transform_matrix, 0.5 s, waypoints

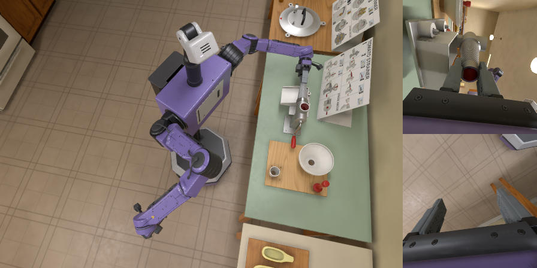R 246 -568 168, 0 0 -100, 0 100 0, 94. L 406 474 170, 43 -90 0, -5 -2 100, 30. Base. Camera 486 -447 1378, -27 27 -93, 79 61 -5
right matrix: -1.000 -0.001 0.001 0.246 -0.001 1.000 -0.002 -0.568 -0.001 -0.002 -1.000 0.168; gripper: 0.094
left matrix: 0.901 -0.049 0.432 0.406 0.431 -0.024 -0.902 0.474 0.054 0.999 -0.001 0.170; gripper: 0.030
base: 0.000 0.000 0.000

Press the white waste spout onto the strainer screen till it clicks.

right matrix: -1.000 -0.001 0.000 0.247 -0.001 1.000 -0.003 -0.568 0.000 -0.003 -1.000 0.168
left matrix: 0.900 -0.049 0.432 0.407 0.432 -0.024 -0.902 0.474 0.054 0.999 -0.001 0.170; gripper: 0.042
